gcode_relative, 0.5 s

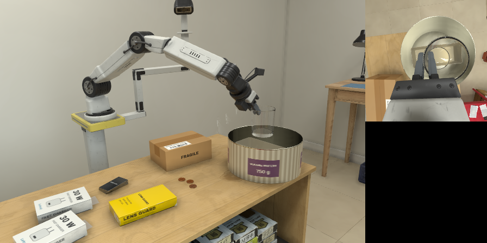R 673 346 1082, 4 67 -74, 100 -1 5, 8. Camera 1292 -418 1339, -78 56 -28, 60 80 -5

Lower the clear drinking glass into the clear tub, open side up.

G91 G1 X-0.4 Y9.5 Z-28.0 A-0.3 B-0.1 C0.7 S0.0
